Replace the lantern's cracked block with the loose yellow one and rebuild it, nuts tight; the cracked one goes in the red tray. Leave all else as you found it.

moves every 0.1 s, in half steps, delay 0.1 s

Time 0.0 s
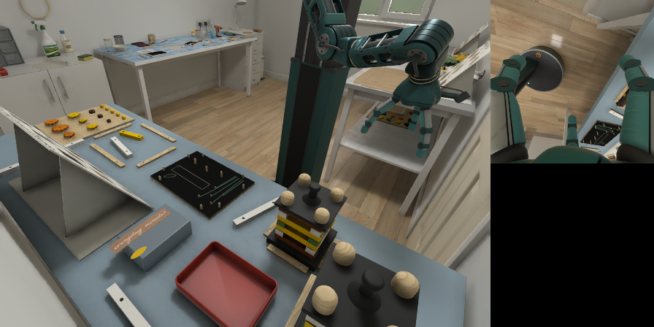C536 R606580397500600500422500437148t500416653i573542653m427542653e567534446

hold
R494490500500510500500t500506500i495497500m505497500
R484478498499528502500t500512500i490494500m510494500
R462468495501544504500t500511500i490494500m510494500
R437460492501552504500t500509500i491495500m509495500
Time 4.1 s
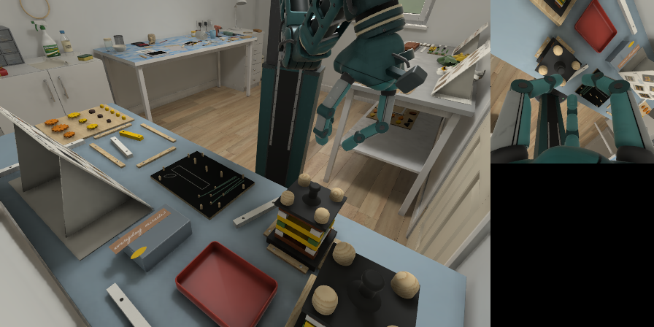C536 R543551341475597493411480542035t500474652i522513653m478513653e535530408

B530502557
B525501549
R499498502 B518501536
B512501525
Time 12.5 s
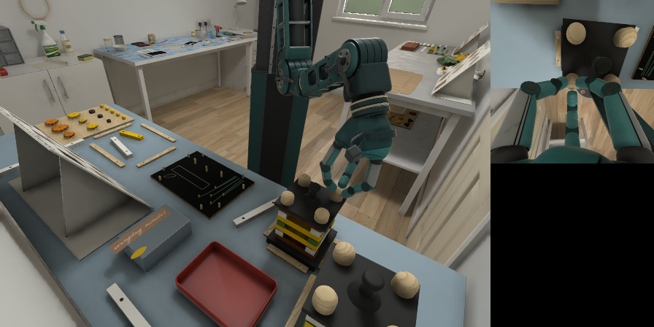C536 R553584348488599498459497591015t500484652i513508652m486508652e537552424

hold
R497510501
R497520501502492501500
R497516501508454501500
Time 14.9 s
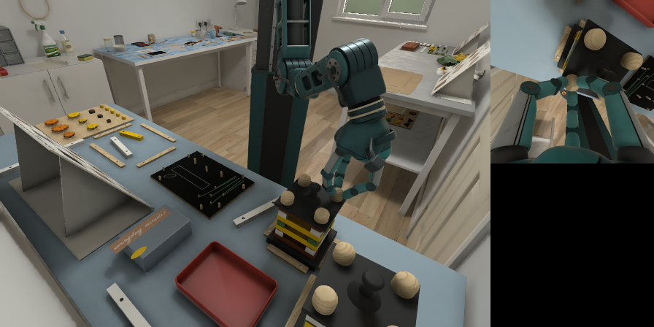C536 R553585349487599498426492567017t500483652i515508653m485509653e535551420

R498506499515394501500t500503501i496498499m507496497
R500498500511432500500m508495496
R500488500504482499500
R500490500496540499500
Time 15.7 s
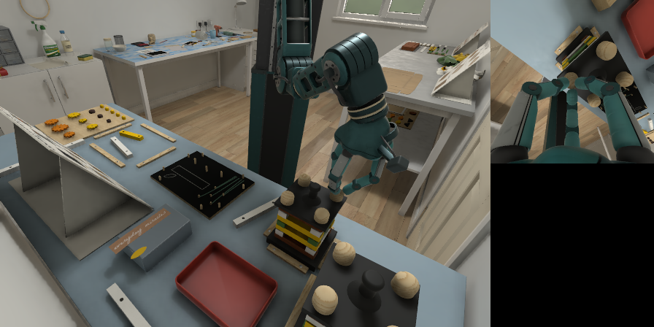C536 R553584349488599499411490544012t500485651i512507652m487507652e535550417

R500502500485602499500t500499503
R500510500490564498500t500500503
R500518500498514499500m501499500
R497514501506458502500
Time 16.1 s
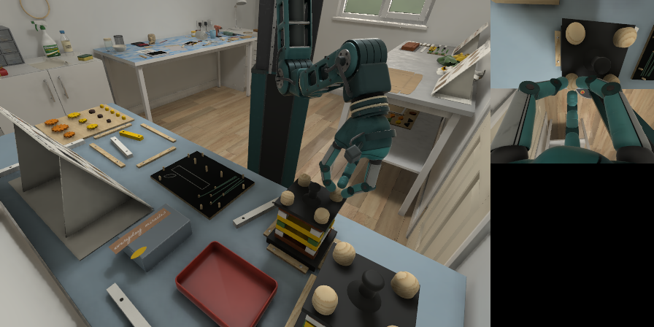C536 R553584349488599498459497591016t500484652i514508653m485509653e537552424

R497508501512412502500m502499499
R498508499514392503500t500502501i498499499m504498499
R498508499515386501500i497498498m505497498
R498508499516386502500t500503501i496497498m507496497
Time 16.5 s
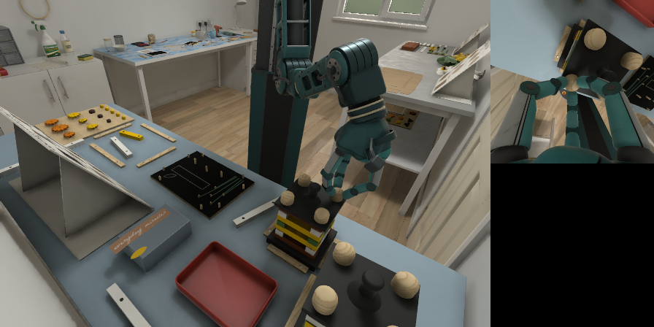C536 R553585349487599498420491559018t500483652i515509653m484509653e535551420

R498506499515394501500t500504500i495497498m508495496
R500496500509432499500t500507498i494496498m510494495
R500488500505482498500
R501488498496540499500
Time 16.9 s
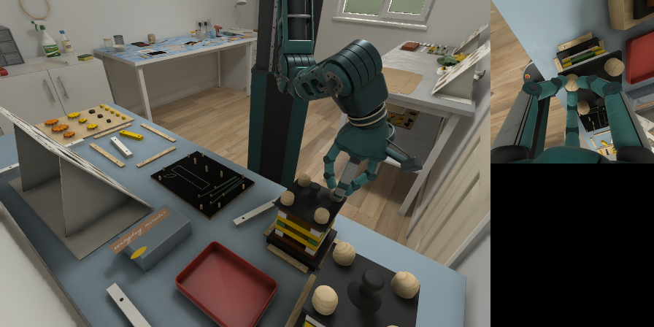C536 R553585349487599498401487493017t500482655i515508653m486508652e535546411

R500494500490586498500t500500498i501500500m498501501
R502500501486606497500t500497498m494504503
R502500501485610499500t500494498m491505504
R502500501485610499500t500496499m497502501
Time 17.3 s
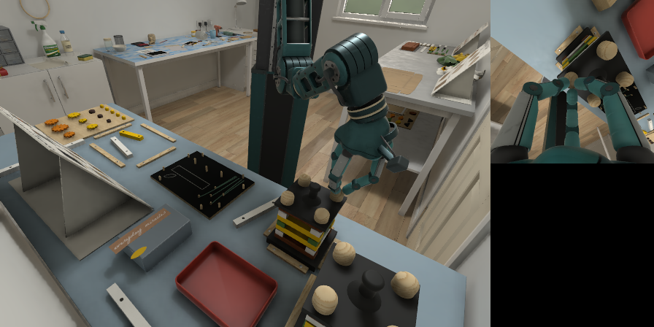C536 R553584349488599499411490544012t500485652i512507652m488507652e535550417

R501500498485602499500t500499501m501499500
R501500498490564498500t500502502m503498499
R502500501496522499500
hold
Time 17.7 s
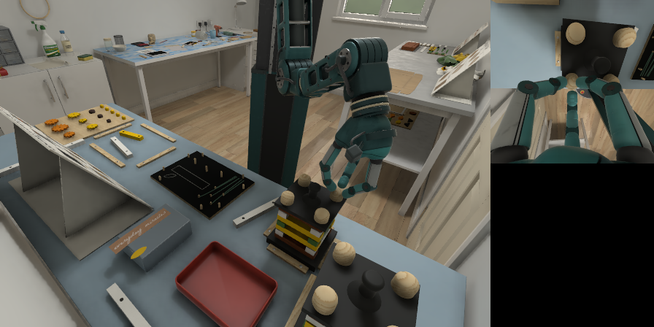C536 R553584348488599498459497591017t500482652i514508652m485509653e537552424

Rt500501500
R500502500
R500510500
R498518499502492501500
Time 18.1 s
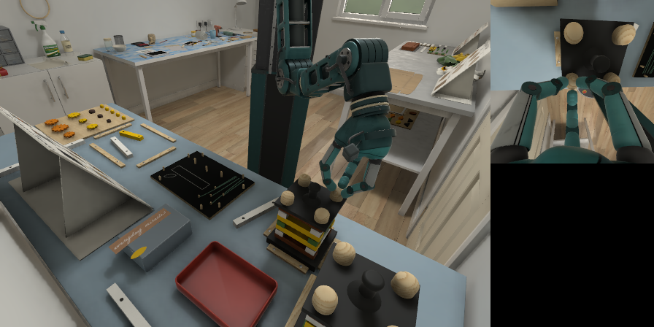C536 R553584349488599498460497592015t500484653i514508652m486508653e537552424

R497514501506454502500
R497510501512414502500m500500499
R496510499515394501500t500501499i498499500m501499499
R496508499515388501500t500502499
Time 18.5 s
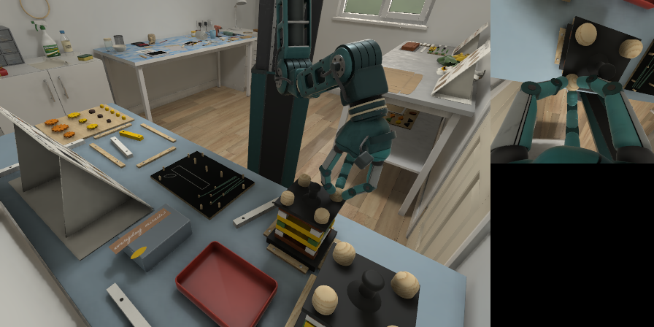C536 R553585349487599498433493574017t500483653i515509652m485508653e536552422

R498508499515386501500t500502499i496498500m503498499
R498506499515396501500i495497500m505497499
R500496500511434500500t500503499i494497499m507496498
R500488500504482499500
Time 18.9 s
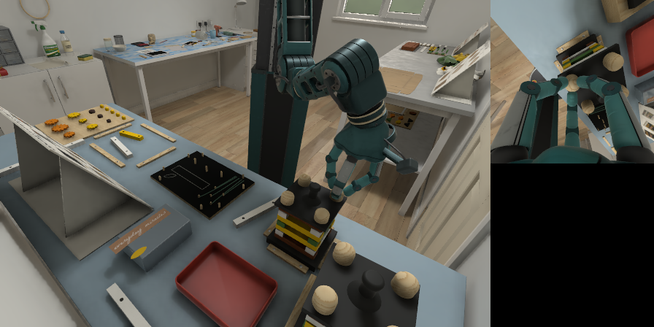C536 R553585349488599497401488502018t500484652i515508654m485509653e535547412

R500490500496540499500t500500501i499499498m501500500
R502496501490588498500i501500497m498501500
R501500503488606498500i503502499m496503501
R501500503485610499500i502501500
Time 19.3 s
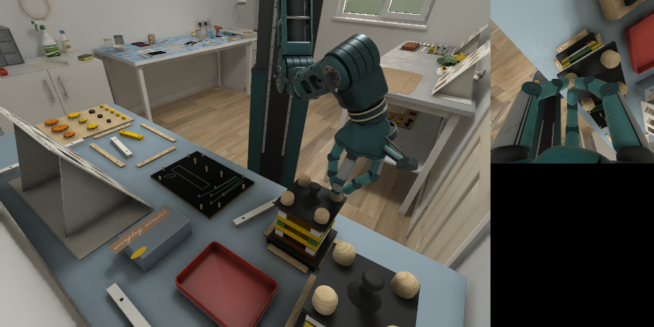C536 R553584348488599499404488525013t500484653i512507652m488507652e535548415

R500500500485610499500t500500499m499500500
R501502498485602499500i500500501
R501510498492564499500i500500501m501499500
R500516500497516501500
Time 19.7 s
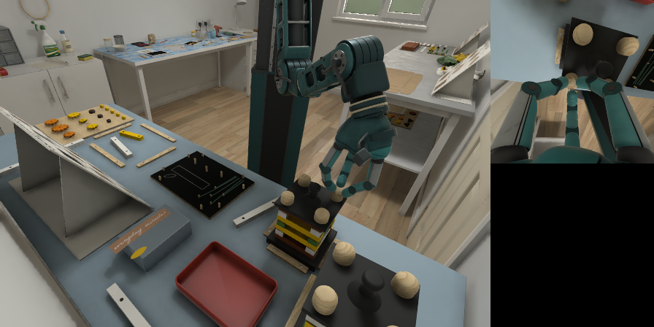C536 R553584349488599499451495587016t500484652i514508652m485509653e537552423

R497514501506458502500
R497510501512412502500m502499500
R497508501515392501500i498499499m503498499
R498508499515386501500t500502501i497498499m505497498
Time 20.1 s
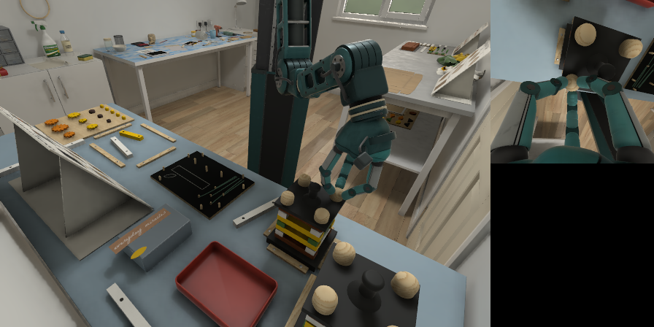C536 R553585349487599499434493575018t500483652i515509653m485509653e536551422

R498508499515386501500t500503501i496498499m506497498
R498506499515394501500t500504501i495497499m507496497
R500496500511432500500t500506499m508495496
R500488500505480498500
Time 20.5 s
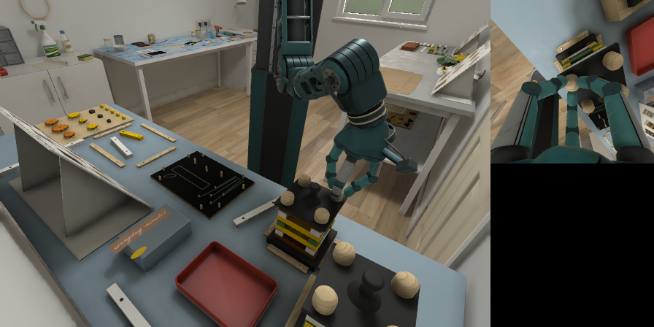C536 R553585349487599498401487503018t500482654i514508653m485509653e535547412

R501490498496540499500
R500496500490586498500t500500497i500500499m497502502
R501498503486606497500t500497496m494504503
R502500501485610499500t500495495m492504503
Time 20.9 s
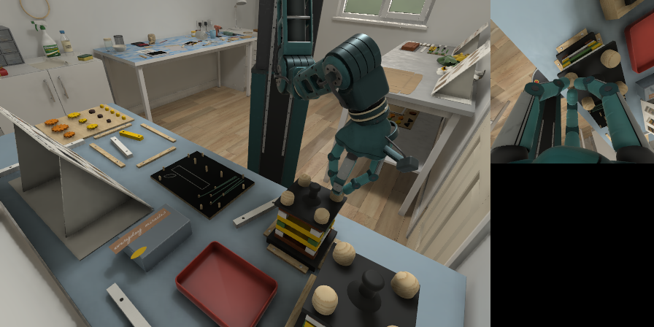C536 R553584349488599499404488525009t500486653i511506652m489506651e535548414

R503500499485610499500t500497500m498501501
R501502498485602499500t500500502m501499499
R500510500490564498500t500502503
R499518502497516501500m502499499
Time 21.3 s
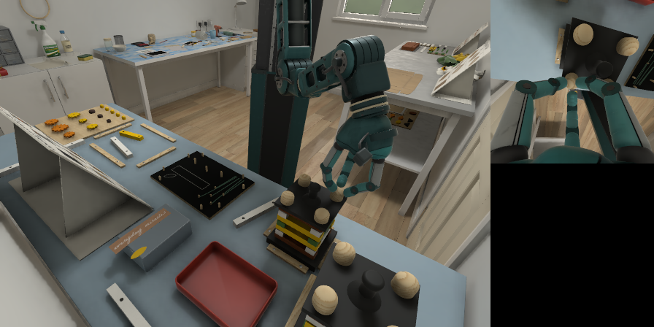C536 R553584348488599499452495587018t500482651i513508652m484509654e537552423

R497514501506458502500t500501501i501500501
R497510501512412502500m502499500
R498508499515390501500m503498499
R498508499516386502500t500502501m505497499
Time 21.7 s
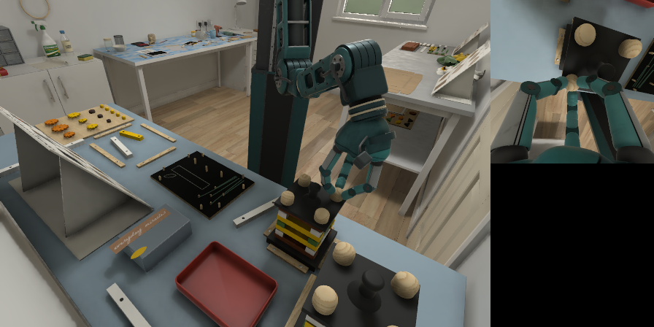C536 R553585349487599498434493575018t500483652i515509653m485509653e536552422

R498508499516386502500i497498499m506496498
R498506499515394501500t500503500i496498498m508496497
R500496500509432499500t500506498i495497497m509495496
R500488500503482497500
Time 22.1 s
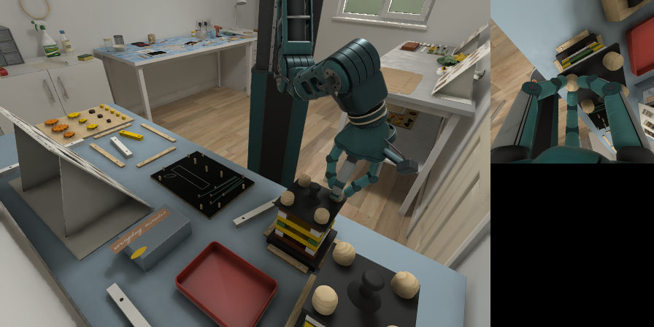C536 R553585349487599498401487502019t500482654i515509653m485509653e535547412

R501488498496540499500
R500494500490586498500t500499499i501500501m498501501
R502500501488606498500t500496499m494503502
R502502501486610497500t500494499m491505502
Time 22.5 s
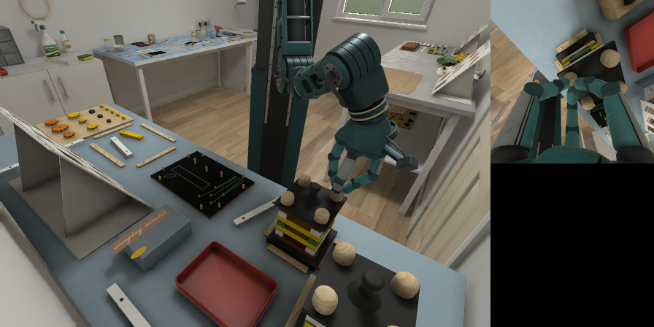C536 R553583349488599499404488525009t500487652i511506651m490506651e535548415

R502500501485610499500t500498500m497502500
R502500501485602499500t500501501m501500500
R502500501490564498500
Rm502499500
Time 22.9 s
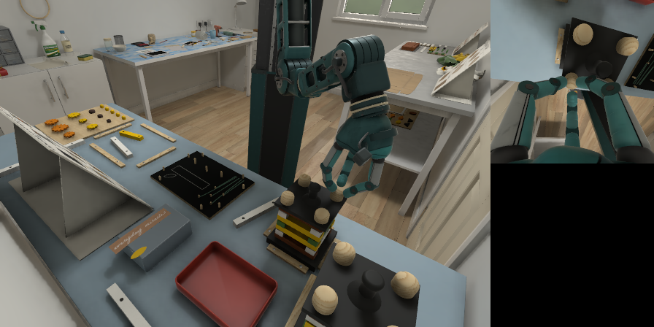C536 R553583349488599499452495587018t500482652i513508653m484509653e537552423

R500500500
hold
R500502500
R498510499
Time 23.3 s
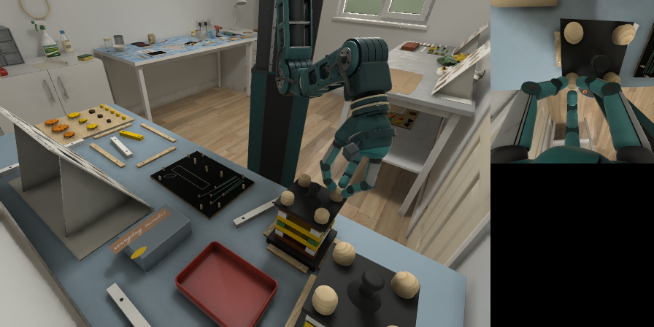C536 R553584349488599498460497592016t500484653i513508653m485508653e537552424

R498518499502492501500
R497514501508454503500
R497510501512414502500i499500499m502499499
R498508499515394501500t500502499i498499499m503498499
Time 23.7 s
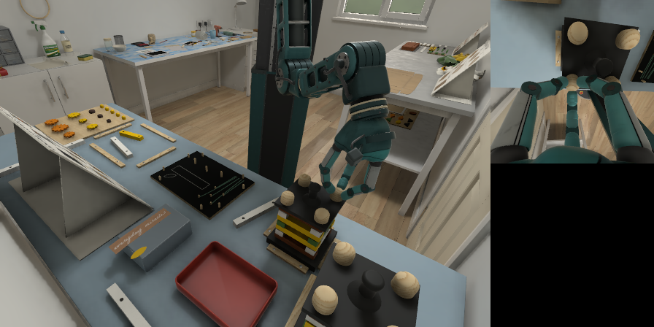C536 R553585349488599498448495585018t500483653i515508653m485509653e536552424

R498508499515388501500i497499498m504498498
R498508499515388501500t500504498i496498498m505497497
R498506499515396501500m507496497
R500496500511434500500t500505499i495497499m508496497
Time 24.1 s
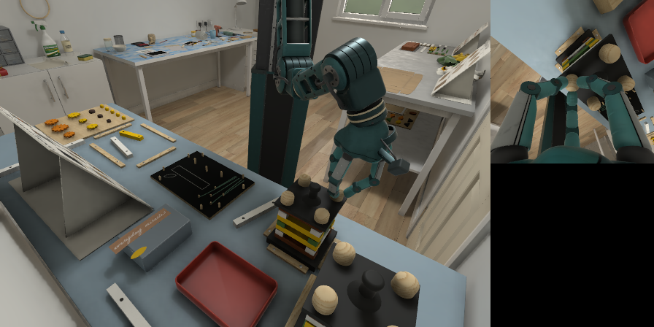C536 R553585349487599498403488521017t500483652i515508652m485509653e534548415

R500488500504482499500
R501490498496540499500t500500501i499499500m500500501
R500496500490588498500t500497501m497502501
R501498503487608500500t500494502m495503502
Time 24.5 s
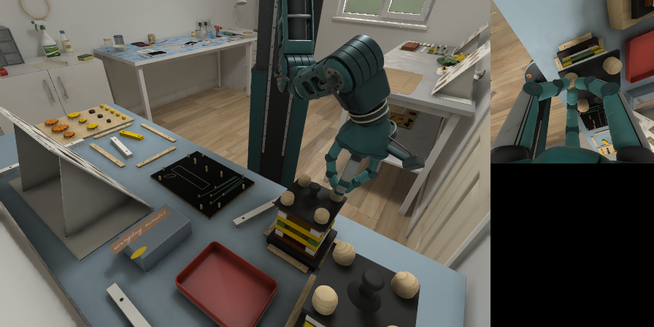C536 R553584348488599499401488505010t500487652i511507652m488507652e535547412

R501500503485610499500t500497500m497502501
R502500501485610499500t500500499m499500500
R501502498485602499500t500502499m501499499
R499510497490564498500
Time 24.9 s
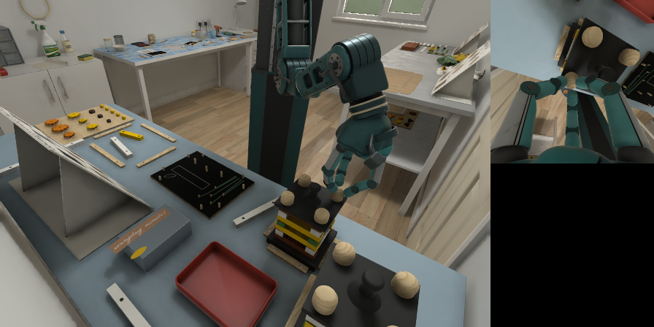C536 R553584349488599500436492577017t500482653i513508652m485509653e536551422

R498518499496516501500
R497514501506458502500i501500500
R499510502512412502500m501499500
R500508500515390501500t500501500m503498500
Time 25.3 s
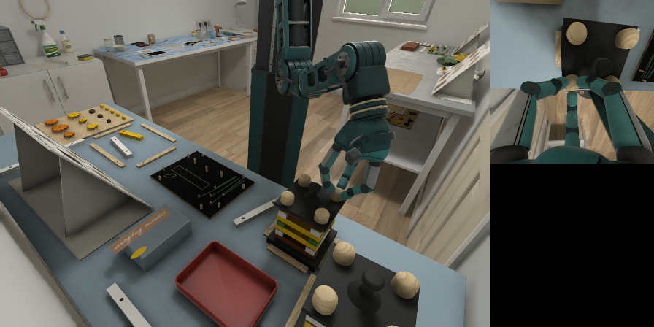C536 R553585349488599498449495586017t500483653i514508653m485509652e536552424

R498508499515386501500t500502500i499499500
R498508499515386501500t500503500i497498500m505497500
R498506499515394501500t500504499m506497499
R500496500511432500500t500505499i495497499m507496499
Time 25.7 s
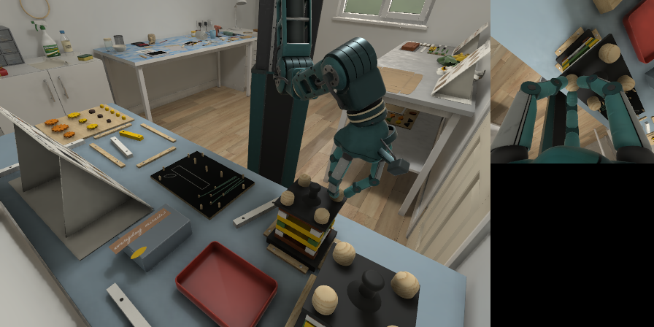C536 R553585349487599498403488521018t500483653i515509653m485509653e534548415

R501490498504482499500
R501490498496540499500t500501499i498499498m501500498
R500496500490586498500t500498499i500500498m499501497
R501498503486606497500t500496499m495503497
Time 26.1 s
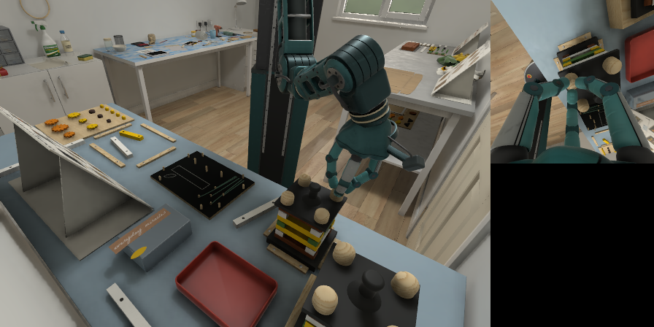C536 R553584348487599499401487506011t500486652i512507652m488507654e535547412

R501500503485610499500t500498500i502501500m496502498
R502500501485610499500i501501501m499501500
R503502499485602499500t500501501m501499502
R501510498490562498500m502499502
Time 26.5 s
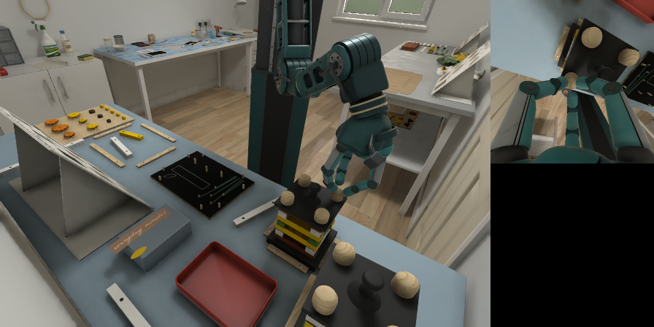C536 R553583349488599499437493577017t500483652i514508652m484509651e536551422

R498518499498514499500
R497514501506458502500
R497508501512412502500i499499500m502499500
R497508501514392503500i498499500m504498499
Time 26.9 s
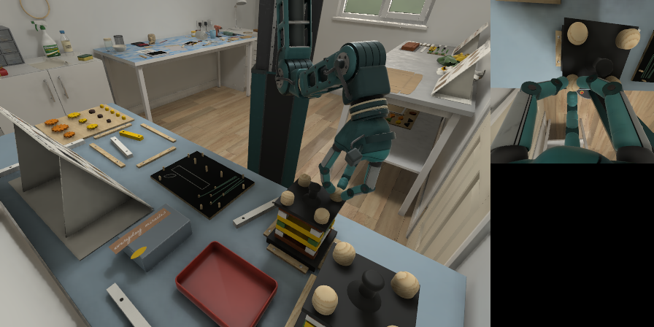C536 R553585348488599498455496589017t500484653i515509652m485509653e536552424

R498508499515386501500t500502499i497498500m505497499
R498508499516386502500t500503499i496498500m507496499
R498506499515394501500t500504498i495497499m508496497
R500496500509432499500t500505498m509495496
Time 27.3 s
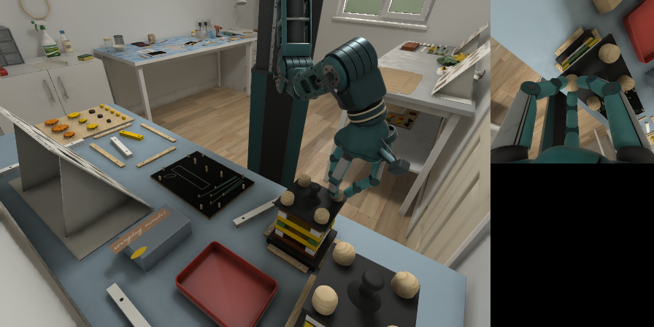C536 R553585349487599498403488521018t500483653i515508653m485509654e535548415

R500490500505482498500
R501490498496540499500t500501500i499500498m500500499
R503494499490586498500t500498501m497502499
R503498503486606497500t500495502m494503500
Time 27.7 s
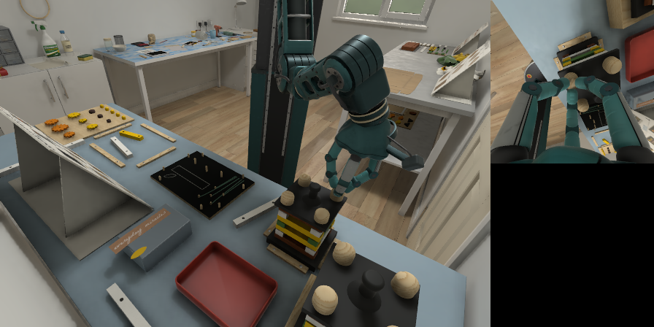C536 R553584348487599499401487506010t500486651i512507652m489507652e535547412

R501500503486610497500t500498501m496502501
R500500500485610499500i501500501m499500501
R501500498487602500500m502499501
R503500499490564498500t500501500
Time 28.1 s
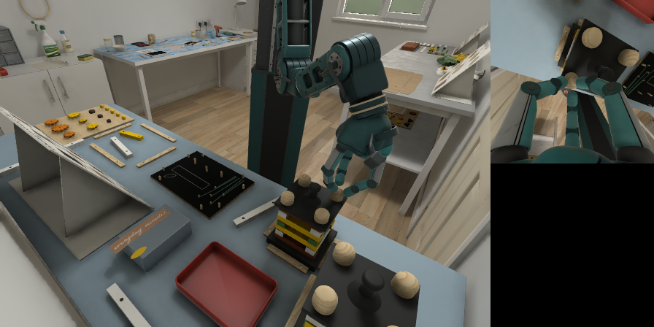C536 R553583349488599499436493577018t500483653i513508652m484509652e536551422

hold
hold
hold
hold
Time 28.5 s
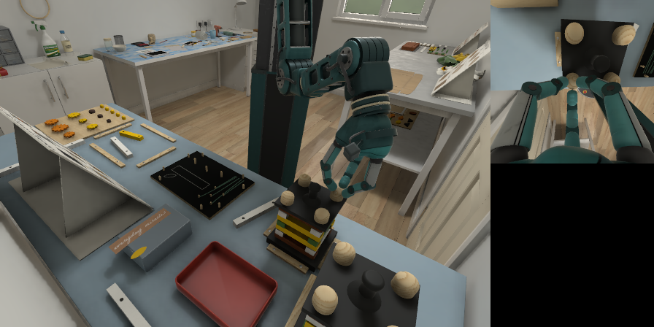C536 R553583348488599498461497592016t500484653i514508653m486508653e537552424

hold
R499510502
R497520501502494501500
R497516501508456503500
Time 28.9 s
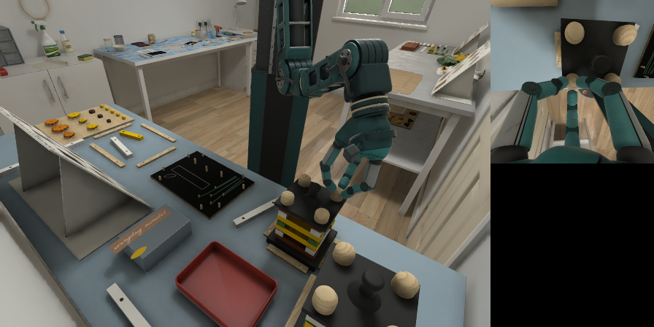C536 R553585348488599498460497591016t500484653i514508653m486508653e537552424

R497510501512412502500t500500499m500500499
R498510499515392501500t500501498i498499499m501499499
R498508499515388501500t500502498i497498499
R498506499516388502500t500503498i496498498m503498499
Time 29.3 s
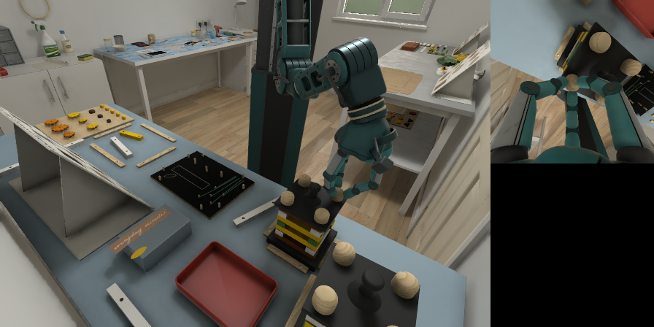C536 R553585349487599498414490550018t500483652i515509653m485509652e535551420

R498504499515396501500t500504500i495497498m504498499
R500496500511434500500i494497498m505497499
R500488500504482499500
R500490500496540499500
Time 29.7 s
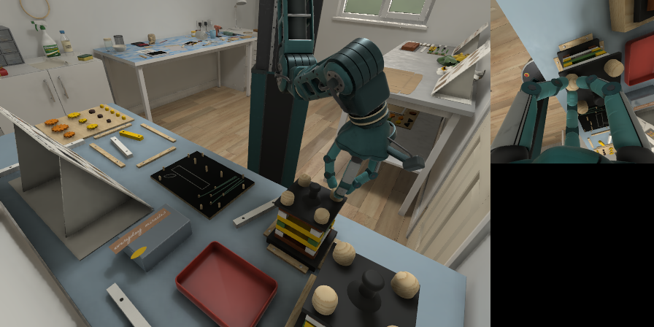C536 R553584349488599498401487492015t500485652i514508652m486508653e535546411

R500496500490588498500t500498501i502501501m499501500
R501498503488608498500t500496500m496502500
R501500503485610499500t500496501
R500500500485610499500t500499500m498501500
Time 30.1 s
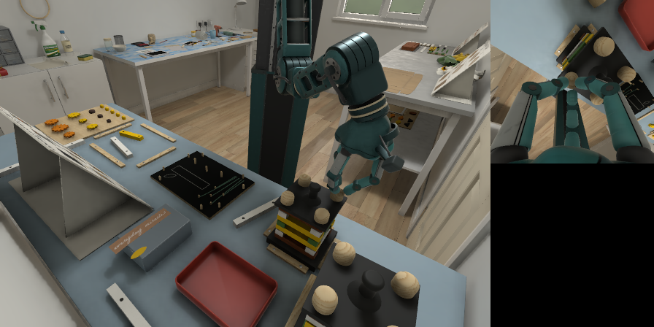C536 R553583349488599500416490553015t500484652i513508653m486508652e535549417

R501502498485602499500m501500500
R501510498490564498500t500501500
R500518500497516501500
R497514501506458502500
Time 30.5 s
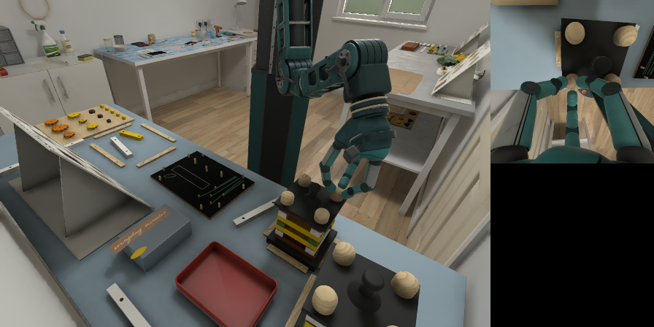C536 R553585348488599499460497591017t500483653i514508653m486508652e537552424

R497508501512412502500t500501500i498499499m501499501
R498508499515392501500t500502499i497498498
R498508499515386501500t500503499i496498498m503498501
R498508499515386501500t500504499i495497498m504498500
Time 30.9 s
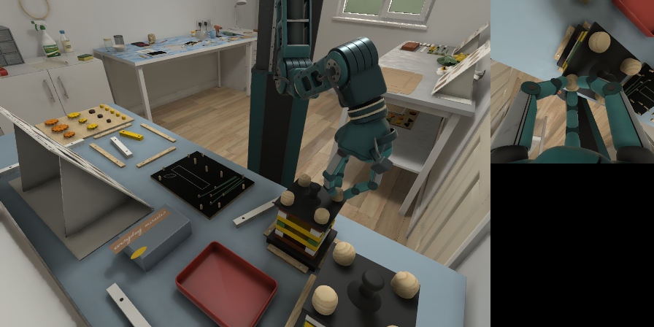C536 R553585348487599498414490550018t500483653i515509653m485509653e535551420

R498506499515394501500t500505499i494497498m505497499
R500498500511432500500i494496497m506497497
R500490500504482499500
R500490500496540499500t500500499i499500500m501499498
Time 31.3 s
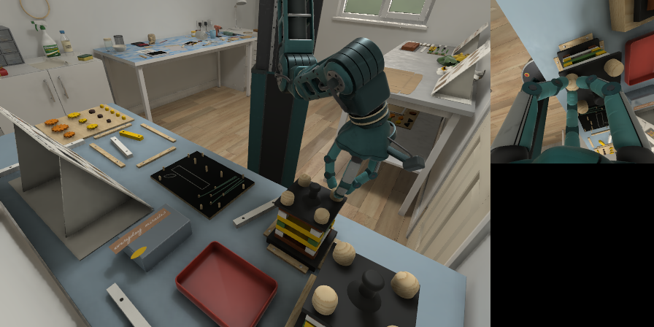C536 R553584349487599498401487493015t500485653i513508652m486508654e535546410

R500494500490586498500i502501502m500500498
R501498503486606497500t500495500i504502502m497502499
R501500503485608499500t500498500m498501500
R502500501485610499500
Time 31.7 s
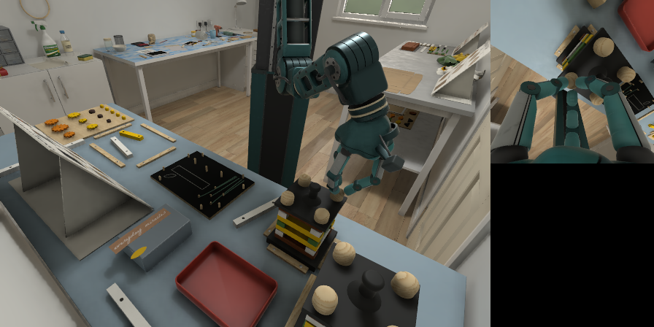C536 R553583349488599499416490553015t500483652i513508653m487508651e535549417

R503502499485602499500t500501500m500500501
R501510498490564498500
R498518499498514499500
R497514501506458502500
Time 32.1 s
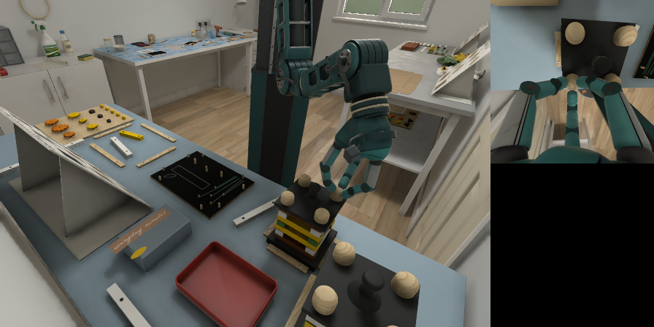C536 R553584348488599498460497592017t500483652i514508653m486508652e537552424

R497508501512412502500i498499500m501499501
R498508499515392501500t500502501i497498499m502499501
R498508499515386501500t500503501i496498499m504498501
R498506499515386501500t500504501i495497498m505497499
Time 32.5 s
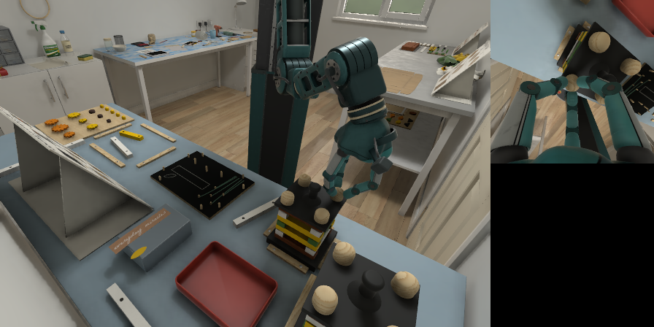C536 R553585348488599498414490551018t500483653i515509653m484509654e535551420

R498506499515394501500i494497497m507496497
R500498500511432500500t500505498i493496496m508495495
R500490500504480499500
R500490500496540499500
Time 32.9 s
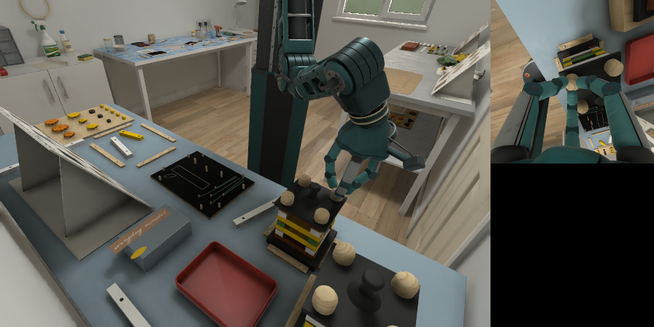C536 R553584349488599498401488493014t500484654i513507652m487508653e535546410

R500496500490586498500t500498498i504502502m498501500
R501498503486604497500t500495499m495503502
R502500501485610499500t500493500i505503503m491505503
R502502501485610499500t500498501m497502502
